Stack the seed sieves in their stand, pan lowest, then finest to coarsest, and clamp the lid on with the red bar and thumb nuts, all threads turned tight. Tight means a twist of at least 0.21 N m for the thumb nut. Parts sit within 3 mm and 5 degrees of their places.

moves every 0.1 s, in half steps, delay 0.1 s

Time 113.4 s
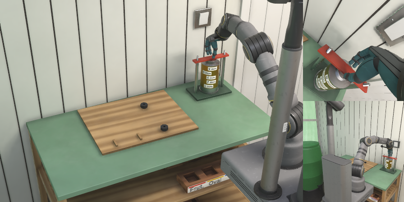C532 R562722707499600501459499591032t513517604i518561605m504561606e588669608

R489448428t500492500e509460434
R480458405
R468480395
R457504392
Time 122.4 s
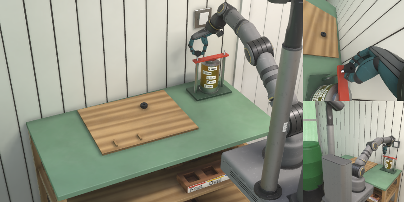C532 R547720702499600500404499528024t512520604i518558605m503556606e592680622

R500514500
R500514500
R502512500
R502510500
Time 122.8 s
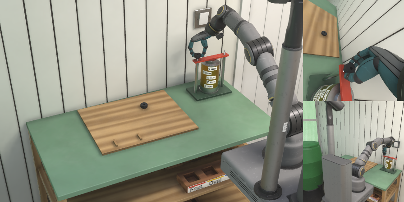C532 R547723702499600500404499528024t512520604i518558605m503556606e592680622

hold
hold
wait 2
R502502500500516500500
R502502500498538500500t501511498i499491498
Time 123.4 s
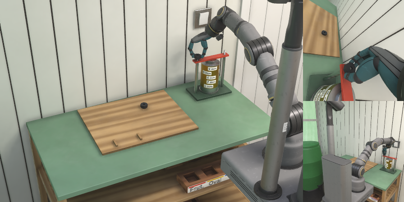C532 R547723702499600500404499528024t512520604i518558605m503556606e592679622

R500502500498572498500
R502502500498600498500t502512497
R502502500500618498500t502514496i499490497e447462416
R502504500500624500500
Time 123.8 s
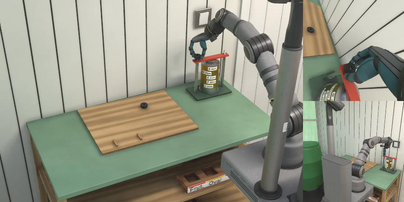C532 R547724702500600499432501574024t512520604i518557605m503556605e587671610

R502502500500626500500
R502502500500626500500t502513497
R500500500502626498500
R500500500503626497500
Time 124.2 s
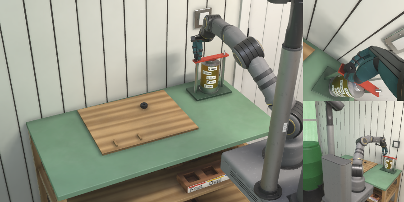C532 R547724702499600498501502600024t513520604i518557605m503556605e573676602

R500500500503616497500
R500500500500604498500
R500502500500586498500
R500502500500556498500
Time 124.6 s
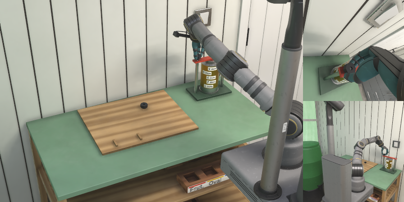C532 R547724702499600500561501579024t512520604i517557605m503556605e567691610

hold
hold
hold
Rt501511498i500493499m500497499
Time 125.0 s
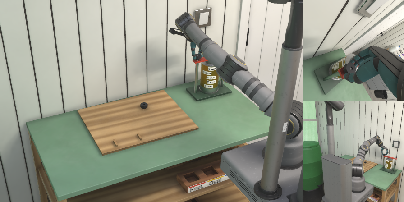C532 R547724702500600500570500572024t512520604i517557605m503556605e569694615

Rt501506499i500496499m500498499
R500502500500496500500t500501500i500499500m500499500
R502502500500492500500t500499500i499500500m500501500
R500502500500482502500t500499500i500501500
R500500500500464502500t500498500i500502500m500502500e481470455
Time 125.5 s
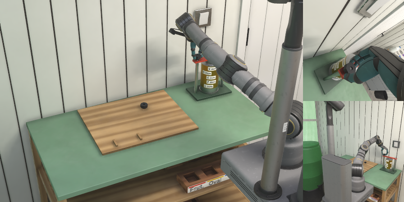C532 R547724702500600500568500574027t512518604i517559606m503557606e568693613

R502498500500428502500t500497500i500502500m500503500
R502498500500394500500t500494500i500506500m500510500
R504500499500372500500t501495500
R504502499500364500500t501497500m500505500
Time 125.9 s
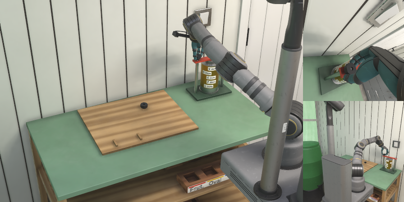C532 R547724702499600498518502598039t512513604i517564606m503566606e569680602

R502502500502364500500i500502500
R500496502503364503500
R500492502503364503500
R500492502501364504500e565524584
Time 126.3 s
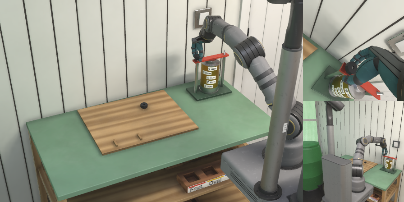C532 R547725702501600499440502580041t513512604i517566606m503567606e585671608

R502492502501368504500e546558596
R502496502499378504500e534588604
R504496501499414504500
R506498501499454504500
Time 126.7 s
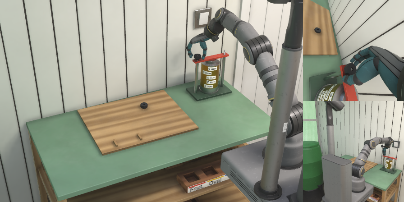C532 R546724702501600500404501527041t513512604i517566606m503567606e592682624

hold
hold
hold
hold
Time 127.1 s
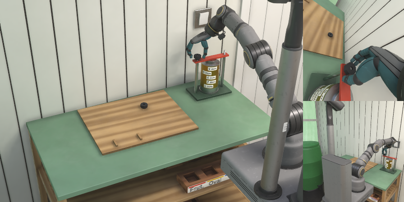C532 R547724702500600500401500515041t513512604i517566606m503567606e593685626

hold
R500500498
hold
hold
hold
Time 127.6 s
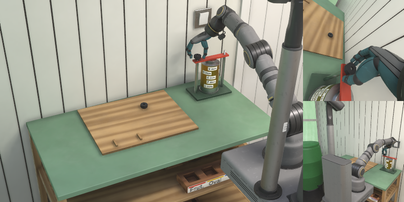C532 R547724702500600500401500515041t513512604i517566606m503567606e593685626

R502498500500502500500t500503500i500497500m500497500
R502498498500506500500t500508500i500492500m500491500
R502498498500516500500t500512500i500487500m500487500
R500498500500530500500t500511500i500487500m500487500
R500500500500566500500t500503500i500498499m500493499
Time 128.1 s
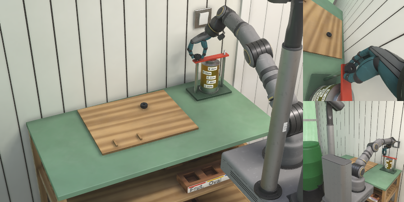C532 R546724702499600500404500527025t512519605i518556607m503556607e592681623

R502500500500602498500t501504498i500496498m501498498
R504502499500626498500t502511497i500494498m501498498
R504500499500634498500t502515496i500491498m501496498
R504500501500636500500m500494498e419500424
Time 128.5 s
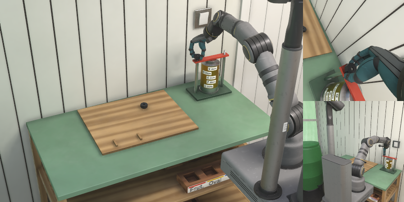C532 R546724702500600499446501584024t512521604i519557606m504558606e586671609

R502498500500636500500t502512497i499490497
R502498500502638498500
R502496500503636497500
R502496500503622497500
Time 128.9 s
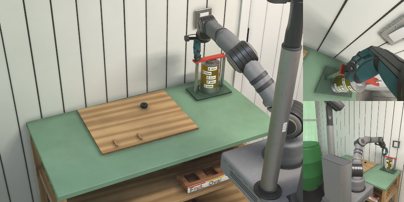C532 R547724702499600498515502599024t514521604i518557605m503557606e570679602

R502496500503606497500
R502496498500590498500
R502498498500562500500
R503498497500534500500
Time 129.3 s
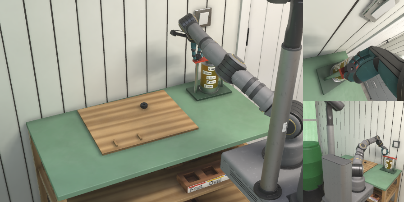C532 R546724703500600500566500575024t513521604i518557605m503557606e568693613

hold
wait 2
R502498498500500500500
hold
hold
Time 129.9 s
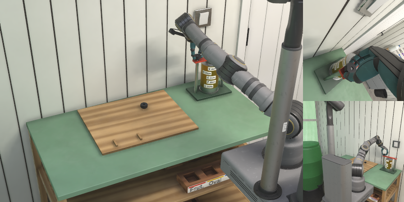C532 R547724703500600500570500571024t514521604i518557605m503557606e569695616

hold
R502498498500496502500t499511498i499491498
R500498498500490502500t500505499i499496499m500498499
R500496498500482502500t500500499i500501500m500501500
R500496498498468500500t500499500
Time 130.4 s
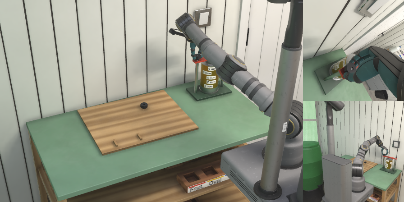C532 R547724703499600500567500574026t514520604i518558606m503558606e568693613

R500496498500434500500t500498500i500501500m500502500
R502498500500400500500t500498500i500502500m500502500
R502502498500376500500t500496500i500504500m500504500
R504504499500366500500t499493500i500507500m500507500
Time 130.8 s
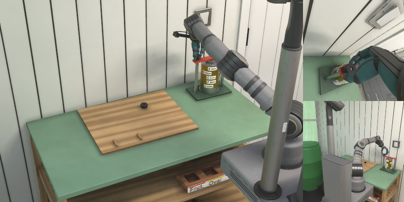C532 R546724702500600499523501597031t514517604i518561606m503560606e569681603

R502504498502364500500t499496500
R502498498502362502500m500504499
R500494500503362503500e587484560
R500492502503362505500
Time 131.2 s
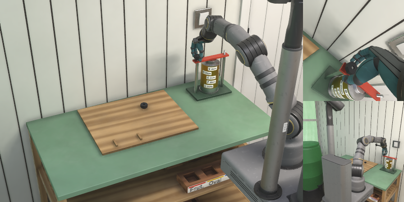C532 R547725702501600498444502583041t513513604i518566606m503566605e585671608

R500494502501366504500
R500496502501372504500
R504498501499408504500
R506500501499450504500
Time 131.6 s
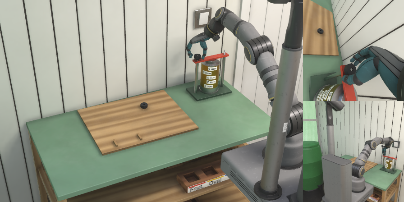C532 R546724702501600500403501524041t513513604i518566606m503567605e592681624

R504500499
hold
hold
R502498500500502500500t499503500i500497499m500498500
R502498500500506500500t499508500i500492499m500493500
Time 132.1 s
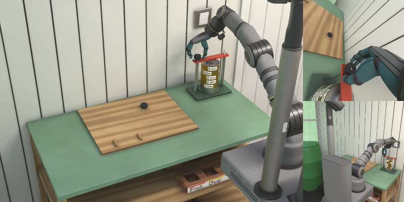C532 R547724702500600500401500517040t513513604i518565605m503566605e593684626

R502498500500516500500t500512500i500488500m500488500
R500500500500530500500t500511500i500489500m500488500
R500500500500566500500t500505500i499499500m500491500
R500500500500600500500t501504499i499499499m501502499
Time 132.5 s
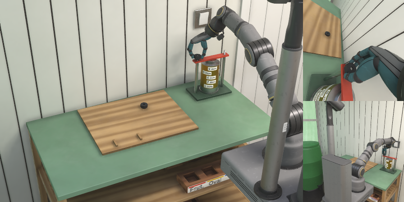C532 R547724702500600500404500529025t512520605i519558606m503557606e592678621

R502500498500626498500t502510497i499496498m501502498e454438404
R500500498500634498500t503513496i500492498m501500498
R500500500500636500500m500497499
R500498502502638500500t504512497i499490498m500495499
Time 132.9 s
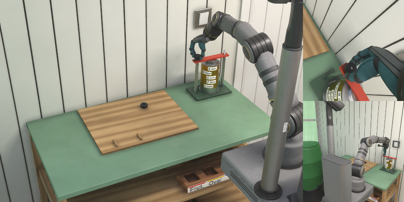C532 R547724702500600498448502585024t511522604i518559605m504559605e583671606

R500496502502638498500
R500496502503636497500
R500496502503620497500
R500496502503602497500
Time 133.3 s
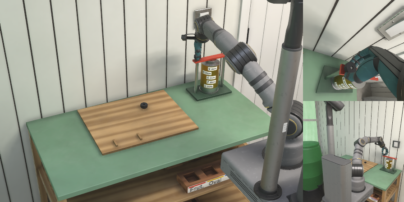C532 R547724702499600498526502597024t512521604i518558605m504557605e568682604

R500496502502590498500
R500498500500566498500
R502500500500536498500
hold
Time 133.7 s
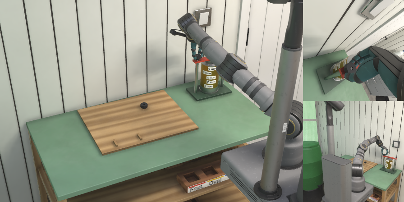C532 R547724702499600500570501571024t511521604i517558605m503557605e569694616

hold
hold
R502498500500498500500t503509498i500494498m500498499
R502498500500494500500t501502500i500499500m500499500
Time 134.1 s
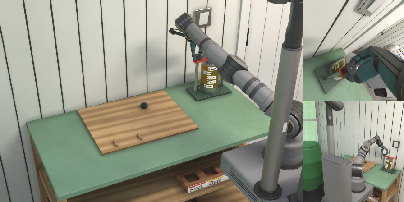C532 R547724702500600500570500571024t512521604i518558605m503557605e569695616

R500498500500484500500t500499500i500501500m500501500
R500498500500470500500t500499500i500501500m500502500
R500496500500438500500t500498500i500502500m500503500e483444431
R500498500500404500500t500498500i500502500m500503500
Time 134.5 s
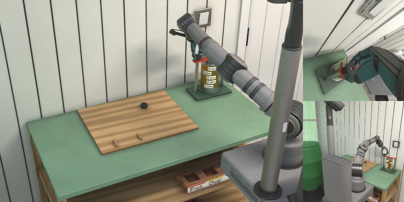C532 R546724703500600499551501586029t511518604i518560605m503560605e567689609

R502500498500380502500t500493500i500507500m500507500
R505502497500368502500t501494500i500506500m500506500
R504502499502364502500t501496500i500504500m500504500
R502500500502362500500i500501500
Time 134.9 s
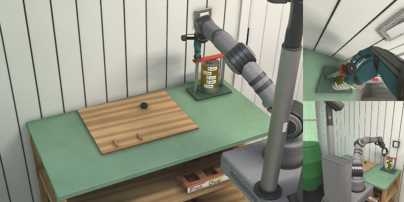C532 R547725702500600498475502597041t512513604i518566605m503566605e577673603

R500496500503362503500
R500492502503364503500e571514575
R500492502501366504500e552546589
R500494502499370504500e536582604
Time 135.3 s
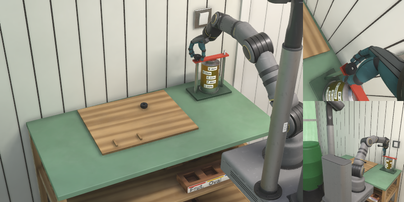C532 R546724702502600500418501557041t512513604i518566605m503566605e590673614

R504496501499402504500
R506498501499444504500
hold
hold
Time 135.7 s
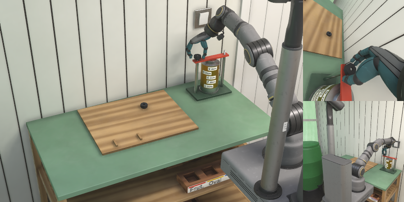C532 R546724702500600500401500516041t512513604i518566605m503566605e593683625

hold
R502500500500504502500t500502500i500499500m500499500
R502500500500508502500t500507500i500493500m500494500
R502498498500516500500t500512500i500488500m500488500
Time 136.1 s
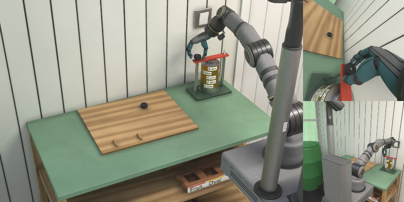C532 R547724702499600500402499519033t512516605i518562606m503563605e593683625

R502498500500530500500t500512500i500488500m500488500
R500498500500564500500t501500500i500491500m500489500
R500500500498600498500t501505499i500498499m500502500
R502500498498626498500t502512497i499496498m500502499
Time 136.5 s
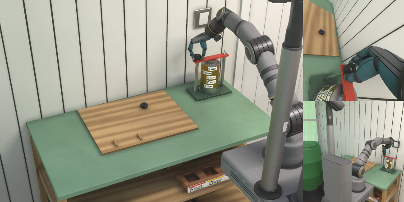C532 R546724702500600499413500549026t512518605i518556606m503556606e591674617

R506502499500634498500t502516496i499495497m500500498
R503500503502636500500t502513497i499493498m500497498e419500424
R503498505502638498500t501512497i499488497m501493498
R503496503502638498500
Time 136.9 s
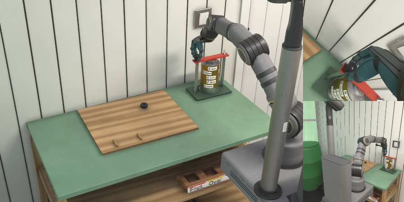C532 R546725702499600498486502599023t513522604i518557605m503558605e579672604

R503496503503636497500t500512497
R504496501503620497500
R504496501503602497500
R504496501502588498500
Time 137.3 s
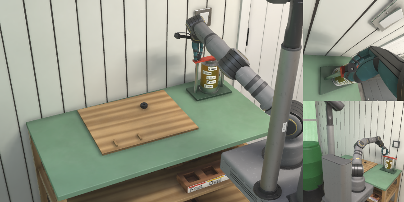C532 R546724703500600499553501585023t513521605i518556605m504557605e567686606

R504498499500564500500
R505498497500536500500
Rt501514496i500491497
hold
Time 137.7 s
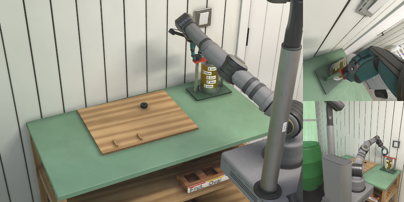C532 R546724703500600500571500571023t513521605i518556605m504557605e569695616

hold
R502498498500500500500
hold
hold
hold
